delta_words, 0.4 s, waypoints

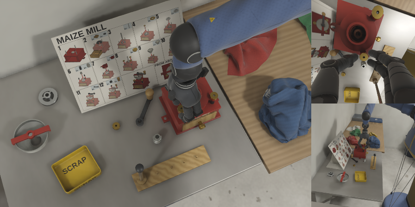R 69 1068 449, 0 100 0, 58 0 -82, 26, tips 0 -25 177, 15 23 178, -15 23 178. Base. Camera 1213, -1 92 40, 100 1 0

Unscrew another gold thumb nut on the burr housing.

R right 2 away 1 cw 46 open 1t500500500i500499500m500501500 B500500500
